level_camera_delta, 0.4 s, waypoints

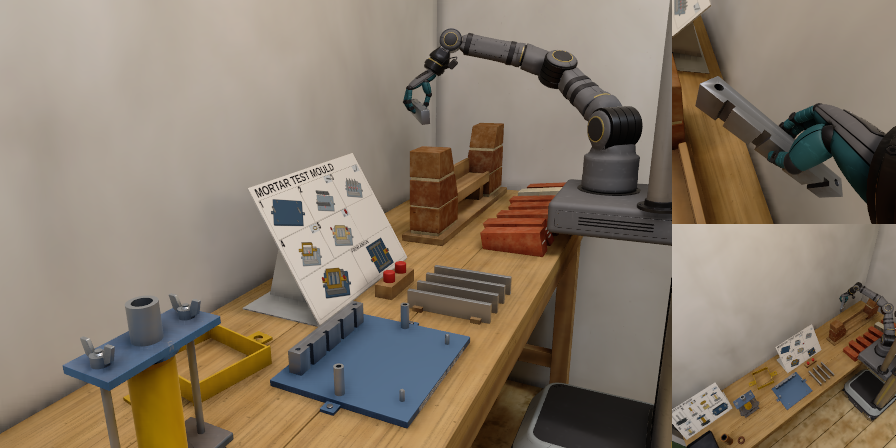R 245 171 1758, 6 100 0, -100 6 2, 18, tips 13 25 104, 21 55 105, 5 56 104. Base. Camera 508, -1 29 96, 100 4 0

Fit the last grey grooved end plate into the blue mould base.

R523492426498446500485t504532484i497484494m499484492 B500500500
